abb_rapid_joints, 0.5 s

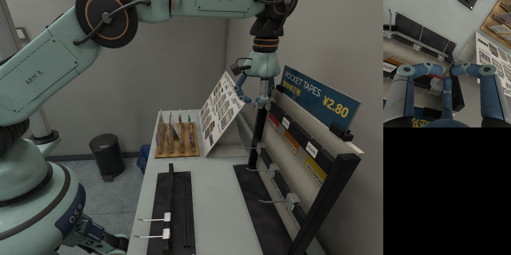R joints -10 44 42 0 88 -77, 628 113 298, -1 1 -100, 6 100 1, 19, tips 0 -18 133, 15 9 133, -14 9 132. Torso joints 287. Base. Camera 420 -374 530, 4 85 -53, 100 -6 -2
MoveAbsJ [-10.0,44.1,41.9,-0.3,87.6,-76.5], vmax, fine, tool0;
g_MoveTo 18.6;
Set_thumb [0.0,-18.1,133.1];
Set_index [15.0,8.9,132.6];
Set_middle [-14.0,8.6,131.8];
Set_torso [286.9];
Set_base [0.0,0.0,0.0];

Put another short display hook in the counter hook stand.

MoveAbsJ [-10.6,36.4,51.8,-0.6,85.2,-76.6], vmax, fine, tool0;
g_MoveTo 19.8;
Set_thumb [0.0,-18.0,132.2];
Set_index [14.9,8.8,132.8];
Set_middle [-15.3,9.3,132.5];
